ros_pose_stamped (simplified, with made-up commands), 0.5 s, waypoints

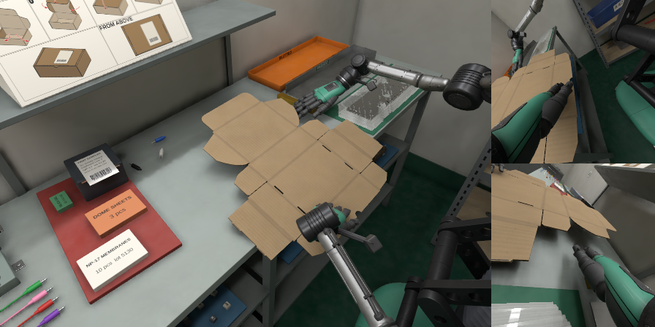R 589 -347 781, 11 15 -98, 59 79 19, 30, tips 55 103 75, 27 143 97, 5 154 102, -18 145 98, -40 123 85. L 355 107 772, 0 0 -100, -9 100 0, 29, tips 55 -104 74, 27 -143 96, 5 -152 105, -18 -145 97, -40 -122 87. Base. Camera 242 602 1470, 43 -61 -67, -83 -55 -3
right_pose: {position: {x: 0.5887, y: -0.3470, z: 0.7806}, orientation: {x: 0.315, y: 0.944, z: 0.090, w: 0.029}}
right_gripper: {position: 0.0299}
right_thumb: {thumb_x: 0.0552, thumb_y: 0.1035, thumb_z: 0.0747}
right_index: {index_x: 0.0266, index_y: 0.1431, index_z: 0.0970}
right_middle: {middle_x: 0.0046, middle_y: 0.1535, middle_z: 0.1018}
right_ring: {ring_x: -0.0176, ring_y: 0.1449, ring_z: 0.0975}
right_little: {little_x: -0.0403, little_y: 0.1232, little_z: 0.0848}
left_pose: {position: {x: 0.3551, y: 0.1067, z: 0.7717}, orientation: {x: -0.045, y: 0.999, z: 0.000, w: 0.000}}
left_gripper: {position: 0.0286}
left_thumb: {thumb_x: 0.0552, thumb_y: -0.1038, thumb_z: 0.0743}
left_index: {index_x: 0.0272, index_y: -0.1433, index_z: 0.0964}
left_middle: {middle_x: 0.0046, middle_y: -0.1515, middle_z: 0.1046}
left_ring: {ring_x: -0.0177, ring_y: -0.1451, ring_z: 0.0974}
left_little: {little_x: -0.0398, little_y: -0.1218, little_z: 0.0868}
base: {forward: 0.0000, left: 0.0000, turn_left: 0.000}

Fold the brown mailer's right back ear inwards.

right_pose: {position: {x: 0.6174, y: -0.2609, z: 0.7668}, orientation: {x: 0.261, y: 0.955, z: 0.139, w: 0.039}}
right_gripper: {position: 0.0295}
right_thumb: {thumb_x: 0.0553, thumb_y: 0.1034, thumb_z: 0.0748}
right_index: {index_x: 0.0267, index_y: 0.1436, index_z: 0.0963}
right_middle: {middle_x: 0.0046, middle_y: 0.1531, middle_z: 0.1023}
right_ring: {ring_x: -0.0177, ring_y: 0.1450, ring_z: 0.0974}
right_little: {little_x: -0.0404, little_y: 0.1232, little_z: 0.0848}
left_pose: {position: {x: 0.3562, y: 0.1072, z: 0.7715}, orientation: {x: -0.045, y: 0.999, z: 0.001, w: 0.000}}
left_gripper: {position: 0.0308}
left_thumb: {thumb_x: 0.0552, thumb_y: -0.1038, thumb_z: 0.0744}
left_index: {index_x: 0.0272, index_y: -0.1432, index_z: 0.0965}
left_middle: {middle_x: 0.0042, middle_y: -0.1550, middle_z: 0.0975}
left_ring: {ring_x: -0.0175, ring_y: -0.1464, ring_z: 0.0962}
left_little: {little_x: -0.0396, little_y: -0.1233, little_z: 0.0845}
base: {forward: 0.0001, left: -0.0001, turn_left: 0.000}
